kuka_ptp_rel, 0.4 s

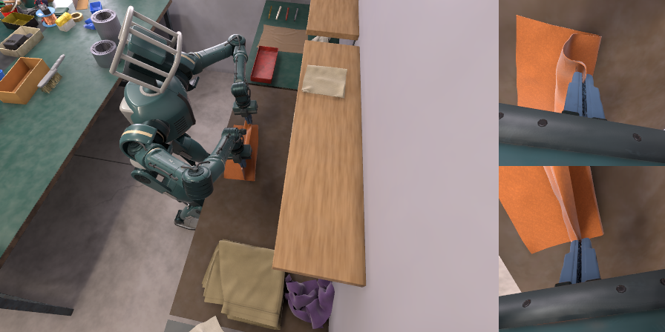R joints 111 31 -116 123 85 -67 -2, 392 -93 878, 21 1 -98, 98 6 21, 2. L joints 88 51 -92 131 75 -87 -6, 377 165 877, 21 1 -98, 98 6 21, 2. Torso joints 323. Base. Camera 531 -738 1929, -9 52 -85, 99 17 0

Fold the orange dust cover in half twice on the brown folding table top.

R: PTP_REL {A1 0.55, A2 -0.21, A3 0.89, A4 -1.35, A5 1.63, A6 -0.63, A7 -1.52}
R: GRIP(4.1)
L: PTP_REL {A1 0.89, A2 0.19, A3 0.83, A4 -1.33, A5 1.49, A6 -0.39, A7 -1.68}
L: GRIP(4.1)
